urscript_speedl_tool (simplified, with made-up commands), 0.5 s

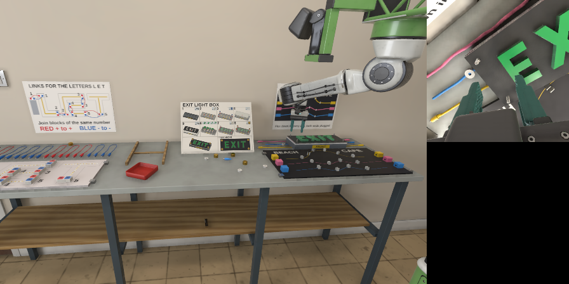R 522 432 1357, 0 100 0, 95 0 -30, 49. Base. Camera 537, 1 36 93, 100 -2 0

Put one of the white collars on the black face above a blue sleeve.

speedl(in_tool([-0.018, -0.099, 0.005, -0.01, 0.00, 1.07]), a=5)
rq_move(123)
set_base([0.000, 0.000, 0.000])
